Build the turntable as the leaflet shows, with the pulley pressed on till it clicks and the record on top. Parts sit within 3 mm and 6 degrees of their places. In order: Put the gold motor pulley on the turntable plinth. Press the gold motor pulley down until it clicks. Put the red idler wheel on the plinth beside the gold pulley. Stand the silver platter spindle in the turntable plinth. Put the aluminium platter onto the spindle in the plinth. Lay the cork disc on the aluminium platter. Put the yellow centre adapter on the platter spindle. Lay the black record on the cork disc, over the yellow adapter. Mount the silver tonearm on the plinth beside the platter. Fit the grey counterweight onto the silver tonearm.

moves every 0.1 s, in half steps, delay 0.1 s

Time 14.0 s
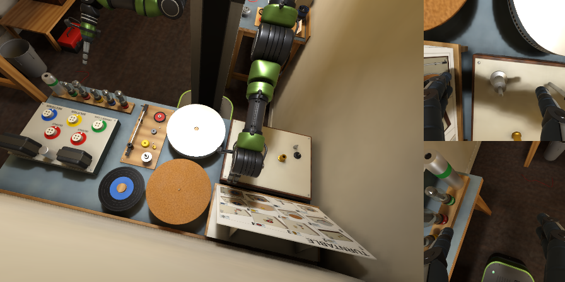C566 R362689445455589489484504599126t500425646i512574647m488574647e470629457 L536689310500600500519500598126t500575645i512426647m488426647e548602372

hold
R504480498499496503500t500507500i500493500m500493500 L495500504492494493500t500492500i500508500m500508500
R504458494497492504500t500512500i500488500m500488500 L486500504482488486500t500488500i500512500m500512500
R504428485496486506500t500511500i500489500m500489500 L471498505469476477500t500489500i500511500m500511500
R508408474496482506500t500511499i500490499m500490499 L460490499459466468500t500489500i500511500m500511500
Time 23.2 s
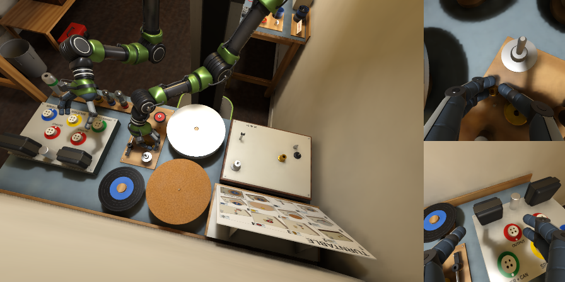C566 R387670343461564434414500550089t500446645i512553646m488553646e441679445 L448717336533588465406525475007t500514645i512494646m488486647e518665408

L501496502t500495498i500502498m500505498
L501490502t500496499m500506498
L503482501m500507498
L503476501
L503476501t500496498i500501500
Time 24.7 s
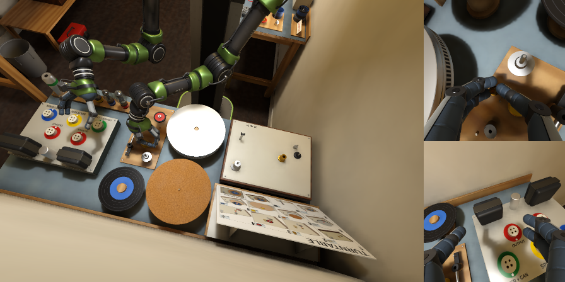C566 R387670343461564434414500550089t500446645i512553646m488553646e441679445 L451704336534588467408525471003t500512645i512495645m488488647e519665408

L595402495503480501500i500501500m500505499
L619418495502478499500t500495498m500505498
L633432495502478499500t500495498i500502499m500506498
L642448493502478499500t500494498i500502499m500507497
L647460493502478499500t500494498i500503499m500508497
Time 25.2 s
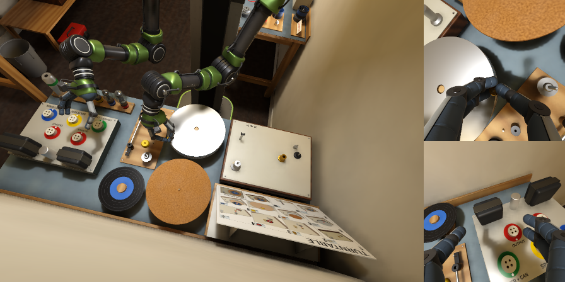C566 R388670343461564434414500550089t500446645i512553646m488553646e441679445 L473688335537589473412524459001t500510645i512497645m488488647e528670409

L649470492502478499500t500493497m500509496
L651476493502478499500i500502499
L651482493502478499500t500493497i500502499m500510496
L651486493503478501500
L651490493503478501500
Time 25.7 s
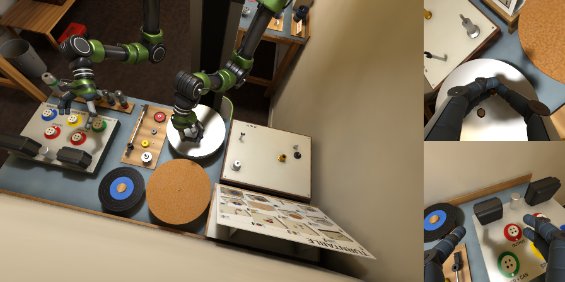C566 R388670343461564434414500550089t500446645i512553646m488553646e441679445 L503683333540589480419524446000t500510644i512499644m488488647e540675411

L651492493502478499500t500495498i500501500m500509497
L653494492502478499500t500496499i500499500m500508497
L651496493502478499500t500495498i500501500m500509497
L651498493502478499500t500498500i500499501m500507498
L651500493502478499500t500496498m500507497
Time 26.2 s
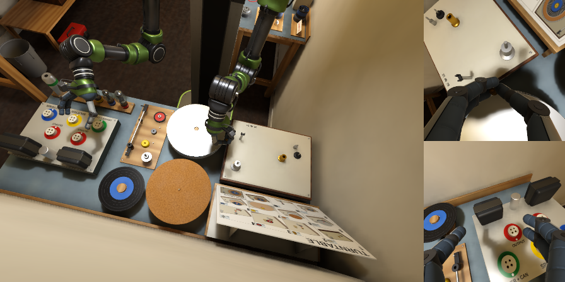C566 R388670343461564434414500550089t500446645i512553646m488553646e441679445 L533682331542590487428524435000t500510645i512498645m488488647e551677414

L651500493502480499500t500497499
L651502493502480499500t500498499i500499500m500506498
L651504493503480501500t500497499
L651506491503478501500t500496499
L651506491502478499500t500495498i500501499m500507497
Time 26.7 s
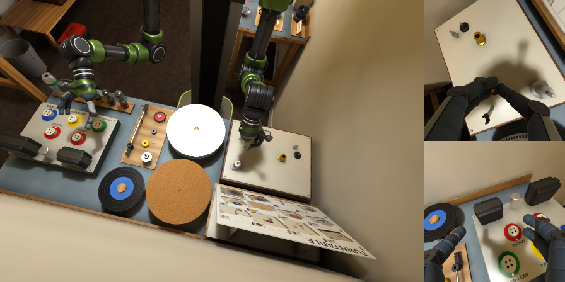C566 R388670343461564434414500550089t500446645i512553646m488553646e441679445 L563683330542590495438525426001t500511645i512497645m488488647e559678415

L651508491502478499500t500494498i500502499m500508497
L650510494502478499500t500493497m500509496
L650512494500478500500i500503499m500510496
L650518494500478500500t500493497
L645522494500480500500
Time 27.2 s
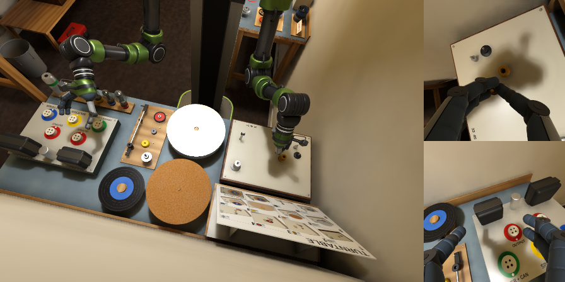C566 R388670343461564434414500550089t500446645i512553646m488553646e441679445 L593686328542591503450526418000t500510645i512499644m488488647e566677412

L632532494502482499500t500494498i500501500
L609542497502484499500t500493497i500501499
L574546498502488499500
L542544500i500502499
L516530501
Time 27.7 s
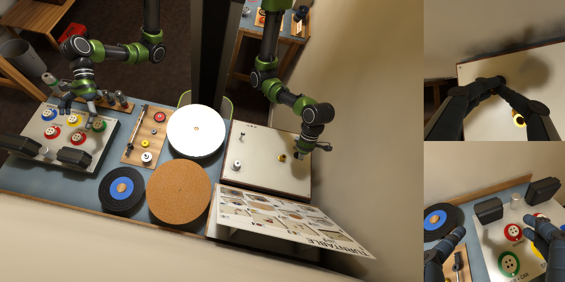C566 R388670343461564434414500550089t500446645i512553646m488553646e441679445 L613693327541591508459527413000t500510645i512499644m488488647e571676410

Lt500496499i500499501m500508497
Lt500498500i500498502m500506498
Li500498501
hold
hold
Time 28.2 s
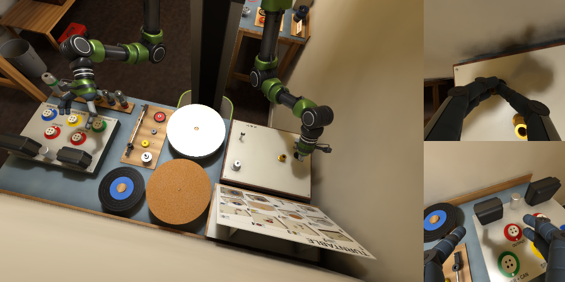C566 R388670343461564434414500550089t500446645i512553646m488553646e441679445 L614696327542590508459527413001t500511646i512498645m488489647e571677411

hold
hold
L498498501
L496498502
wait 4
L501500502
L503502501504500503500
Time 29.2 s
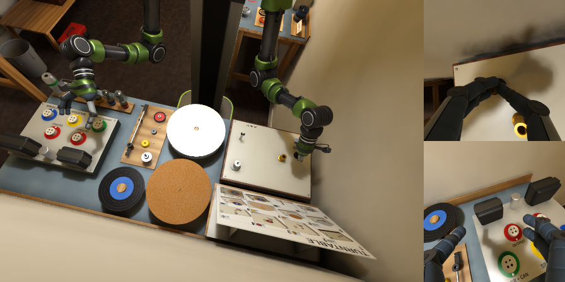C566 R388670343461564434414500550089t500446645i512553646m488553646e441679445 L613696327542590508459527413001t500511646i512497645m488489647e571677411

L502506499505500502500
L502510499
L501512502
L499514503
L499514503
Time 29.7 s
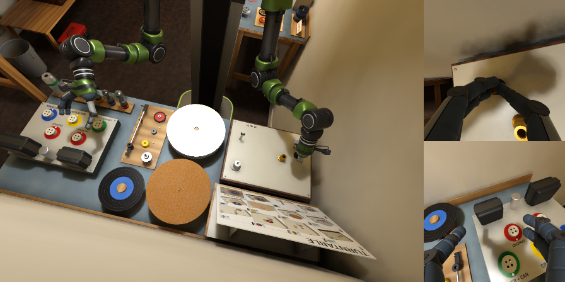C566 R388670342461564434414500550089t500446645i512553646m488553646e441679445 L614698326541591511459529414001t500511646i512497645m488489647e571676410

L499514503
L501514502
hold
hold
hold
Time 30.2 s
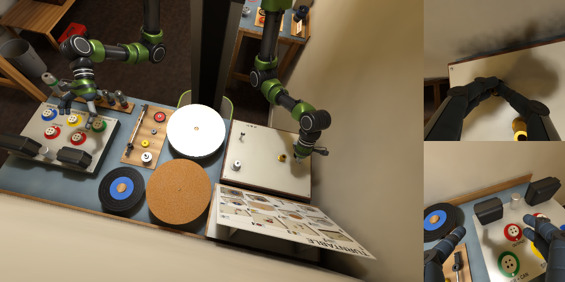C566 R388670343461564434414500550089t500446645i512553646m488553646e441679445 L614700326541591511459529414001t500511646i512497645m488489647e571677411

Lm500505499
Lt500499500m500502500
Lt500501500i500499500m500499500
Lt500503500i500497500m500498499
Lt500504500i500496500m500497499
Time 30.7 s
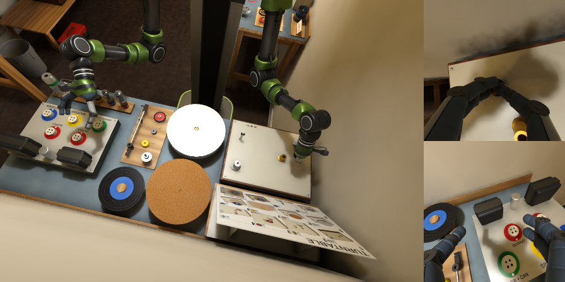C566 R388670343461564434414500550089t500446645i512553646m488553646e441679445 L613700326541591511459529414003t500511645i512497645m488487647e571677411

Lt500505500i500495500m500496499
Lt500508500i500489501m500495500
Lt500505500i500490501m500497500
Lt500502500i500492501m500499500
Lm500501500
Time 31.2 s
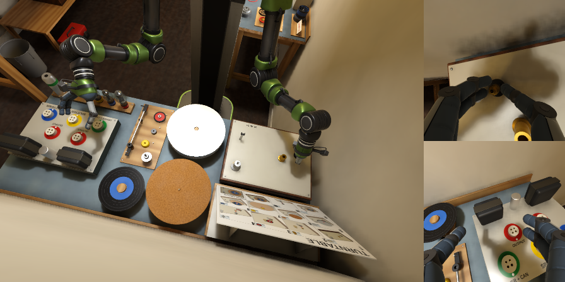C566 R388670343461564434414500550089t500446645i512553646m488553646e441679445 L614700326541591511459529414018t500519645i512485646m488482647e571677411

hold
L500486500
L500474496i500499500
L498472486
L498482477
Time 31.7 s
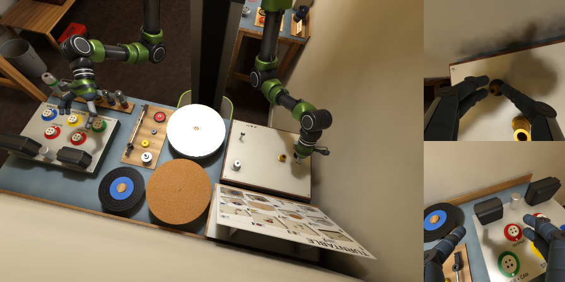C566 R388670343461564434414500550089t500446645i512553646m488553646e441679445 L614698326541591510459529414018t500518645i512483646m488483647e572676410

L498498477
L500508485
L499516494
L500520500
L501526502
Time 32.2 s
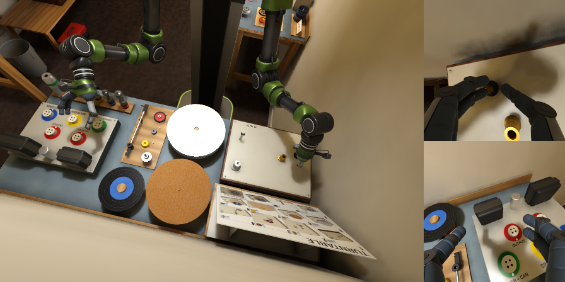C566 R388670343461564434414500550089t500446645i512553646m488553646e441679445 L613698322541590511459529414020t500518645i512483646m488480647e572675407

L501530502
L501530502m500504500
Lm500505500
Lm500507501
Lm500508501
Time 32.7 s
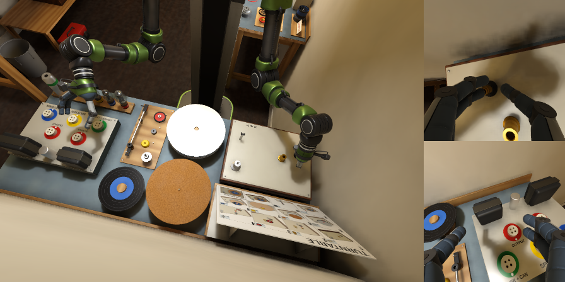C566 R387670343461564434414500550089t500446645i512553646m488553646e441679445 L613698322542590511459530414021t500518645i512483646m488478645e572675406

L503526505m500510501
Lm500511501
L503518505m500512501
L503506505m500512501
L504496509m500513501
L504492518
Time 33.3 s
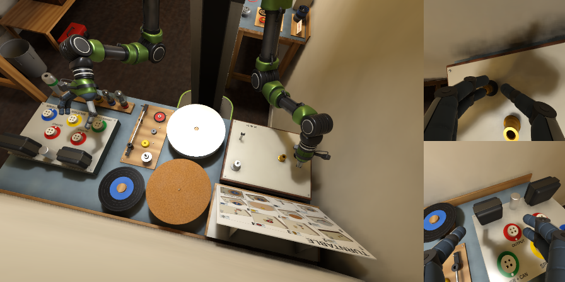C566 R388670343461564434414500550089t500446645i512553646m488553646e441679445 L613697322542590512459530414019t500518645i512483646m488481648e572675406

L505496524m500511498
L505504529
L501514526
L500524518m500501499
L499528512m500497500
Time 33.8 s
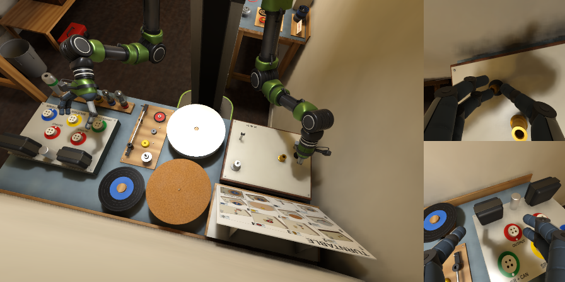C566 R388670343461564434414500550089t500446645i512553646m488553646e441679445 L614697326541590510459529414014t500518645i512483646m488492645e571676410

Lt500496500i500504500m500500501
Lt500495500m500497502
Lt500495500i500504500m500495502
Lt500495500i500505500
Lt500495500m500495503
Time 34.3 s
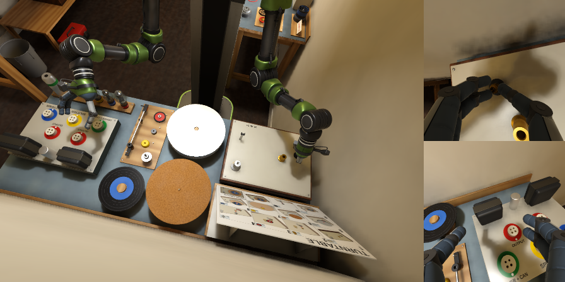C566 R388670343461564434414500550089t500446645i512553646m488553646e441679445 L613700326541590511459529414008t500513645i512487646m488488645e571676411

Lt500495500i500505500m500497501
Lt500501500i500505500
Li500505500m500499500
Lt500499499i500500499
Lt500494498i500501499m500503499
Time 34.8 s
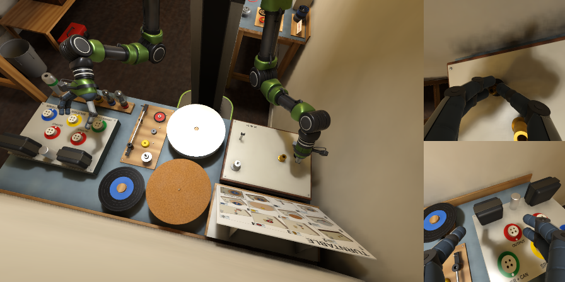C566 R388670343461564434414500550089t500446645i512553646m488553646e441679445 L613701326541591511459529414006t500512645i512494646m488485646e571677411

Lt500492498i500502499m500504499
Lt500493498i500502499
hold
Lt500494498i500501499m500504499
Lt500493497i500502499
L502496504t500492497m500505498
L502492504i500502499m500505498
Lt500491496i500502499m500506498
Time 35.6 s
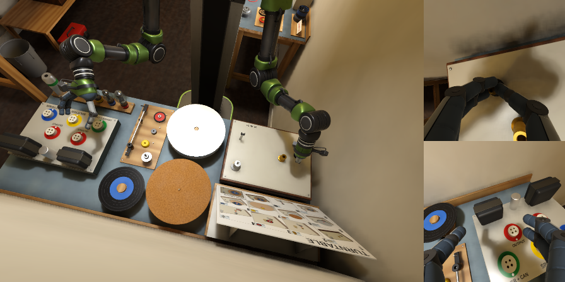C566 R388670343461564434414500550089t500446645i512553646m488553646e441679445 L613701326541591510458529414000t500508645i512496644m488486646e571677411

hold
hold
L499498503
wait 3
Lt500492497
Lt500497499m500502499
Lt500501500i500499500m500499500
Lt500502500i500498500m500498500
Lt500503500i500496500m500497500
Lt500503500i500495501m500496500
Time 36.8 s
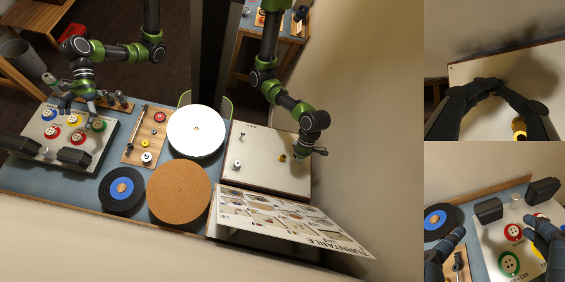C566 R388670343461564434414500550089t500446645i512553646m488553646e441679445 L613700326541591511459529414003t500510645i512496644m488485646e571677411

Lt500507500i500491501m500496500
Lt500508500i500491502m500498500
Lt500505500i500492502m500501500
hold
L501498502t500502500i500495501m500499500
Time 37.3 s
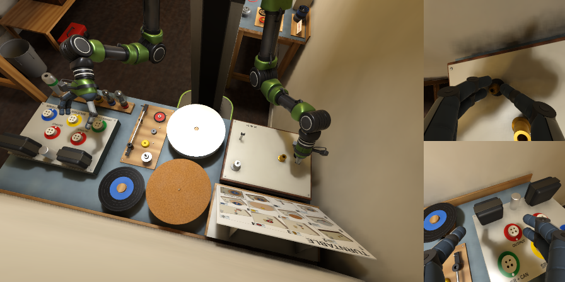C566 R388670343461564434414500550089t500446645i512553646m488553646e441679445 L613700326541591511459529414018t500518645i512486646m488482646e571677411

L501482502i500495500
L499462503i500497500
L478444499498508501500t500509500i500490500m500490500
L448436498495520503500t500517500i500483500m500482500
L411442499490532502500t500522500i500478500m500478500
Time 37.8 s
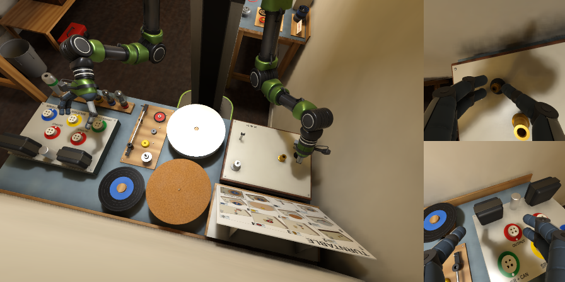C566 R388670343461564434414500550089t500446645i512553646m488553646e441679445 L612695326541591509457528414030t500524645i512477646m488477646e571676410

L383452504488540503500i500483500
L364466511487544501500
L354474518487546501500m500496500
L352480523486548502500
L352482527486548504500
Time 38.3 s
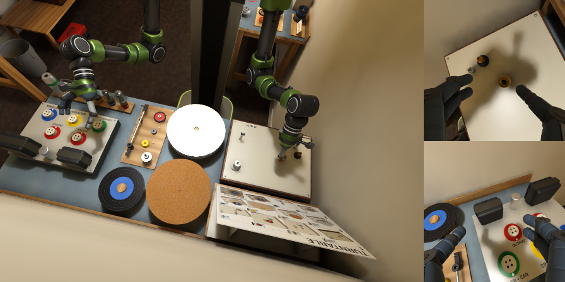C566 R388670343461564434414500550089t500446645i512553646m488553646e441679445 L588686327540591490434521428068t500543645i512458646m488458646e564679418

L353484531486548504500
L353486536486548504500
L354488537486548504500
L355490539486546504500
L356492541486546504500
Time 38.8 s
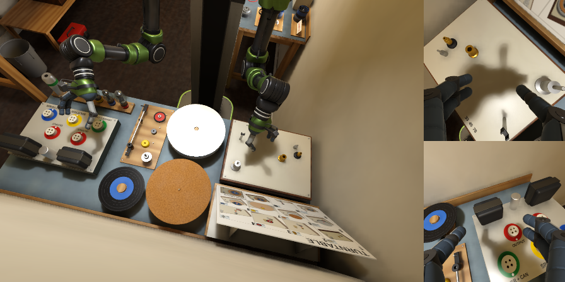C566 R388670343461564434414500550089t500446645i512553646m488553646e441679445 L558683332532590469414514452069t500543645i512458646m488458646e560681429

L355492544486548504500
L357494547486548504500
L357494547486548504500
L358496551486548504500
L358496551486548504500
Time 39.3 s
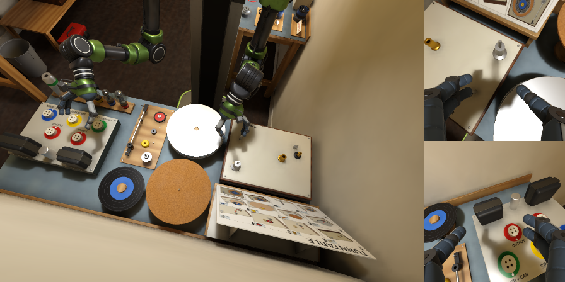C566 R388670343461564434414500550089t500446645i512553646m488553646e441679445 L528682340518586453402510481069t500543645i512458646m488458646e561681437

L359498553486548504500
L360500554486548504500
L361502556486548504500
L362504558486548504500
L365506561486548504500
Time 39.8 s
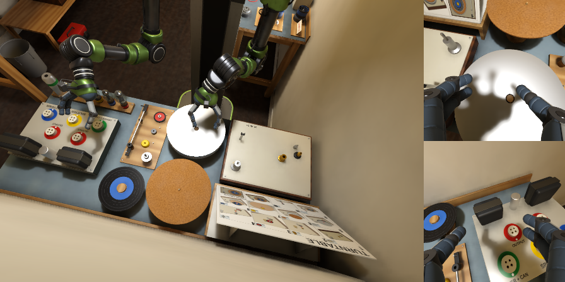C566 R388670343461564434414500550089t500446645i512553646m488553646e441679445 L500682351499581442401508513069t500543645i512458646m488458646e562681439

L366510563486548504500
L367516565488548503500
L368520566486548504500
L372530571486548504500
L377542573486548504500
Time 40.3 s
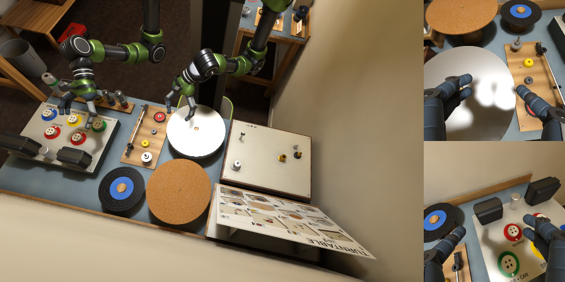C566 R388670343461564434414500550089t500446645i512553646m488553646e441679445 L472684363478576438410509543069t500543645i512458646m488458646e560681437

L392564571488548503500
L409586565488548503500
L435600550488546503500
L461604534489542505500
L481590520493530503500
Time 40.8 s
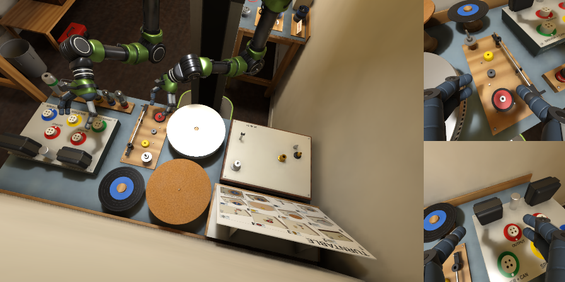C566 R387670343461564434414500550089t500446645i512553646m488553646e441679445 L452699376457570442428513568069t500543645i512458646m488458646e561681438

L493572510
L498546505498508501500
hold
hold
L503502501
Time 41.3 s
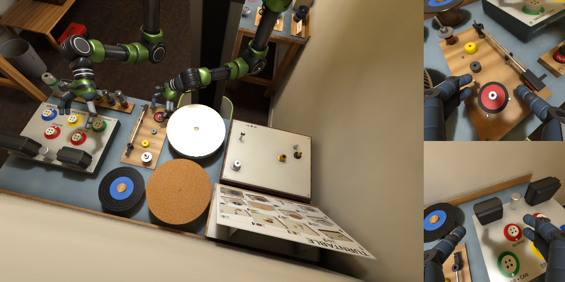C566 R388670343461564434414500550089t500446645i512553646m488553646e441679445 L450710378451568445436514575069t500543645i512458646m488458646e563681439

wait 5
L503500501
hold
hold
L505514502
L506530504
L506540504
